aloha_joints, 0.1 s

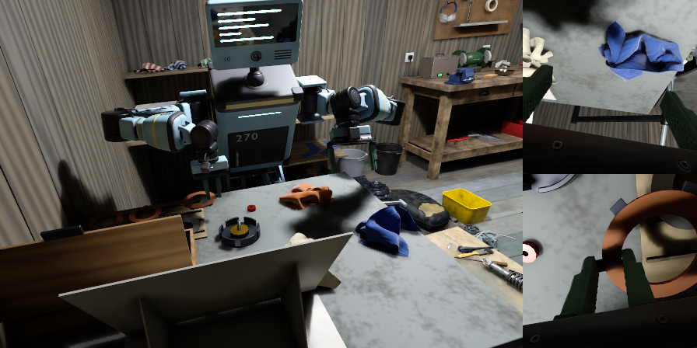R joints 131 51 -100 119 -84 86 61, 449 -224 86, 0 0 -100, 9 -100 0, 25. L joints 113 44 -67 110 -115 90 -127, 588 195 173, 52 -8 -85, 14 99 -1, 110. Torso joints 362. Base. Camera 1360 -221 558, -90 16 -42, 20 98 -7
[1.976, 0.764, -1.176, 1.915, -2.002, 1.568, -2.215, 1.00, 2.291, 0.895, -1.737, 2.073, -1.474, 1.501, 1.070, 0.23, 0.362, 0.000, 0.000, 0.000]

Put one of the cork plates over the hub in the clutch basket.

[1.980, 0.764, -1.173, 1.915, -1.999, 1.570, -2.216, 1.00, 2.289, 0.794, -1.734, 1.970, -1.464, 1.492, 1.022, 0.01, 0.361, 0.000, 0.000, 0.000]
